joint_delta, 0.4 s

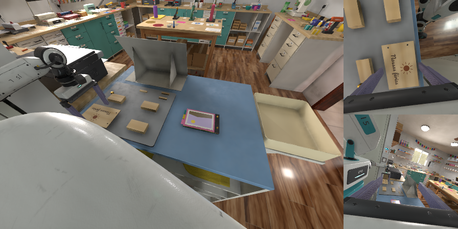R joints 57 52 -6 89 -41 90 -48, 425 -227 450, 2 100 -7, 99 0 16, 128. L joints 112 117 -107 109 -93 95 -79, 242 557 50, 3 -9 -100, -96 -28 0, 126. Torso joints 366. Base. Head 34 50. Camera 134 43 471, 54 36 -76, 55 -83 0

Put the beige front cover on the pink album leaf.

L495500487504497482505500 B500500500 E500500
